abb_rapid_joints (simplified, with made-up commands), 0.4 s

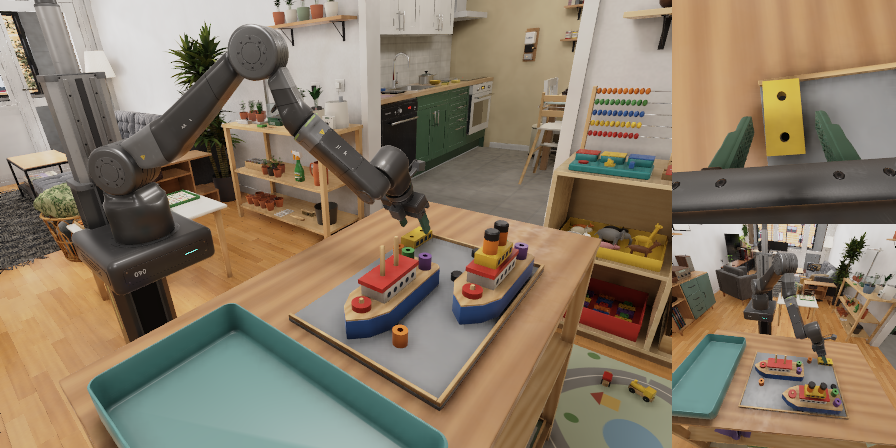R joints -34 65 69 -133 -35 90, 559 506 843, 2 52 -85, 100 -5 0, 62. Torso joints 479. Base. Camera 1042 -306 1271, -63 66 -41, 74 67 -6
MoveAbsJ [-34.2,64.9,69.1,-133.4,-35.2,90.5], v10, fine, tool0;
g_MoveTo 62.2;
Set_torso [478.6];
Set_base [0.0,0.0,0.0];

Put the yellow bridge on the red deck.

MoveAbsJ [-35.5,68.5,67.3,-131.2,-32.9,89.1], v100, fine, tool0;
Set_base [-0.1,0.1,0.0];
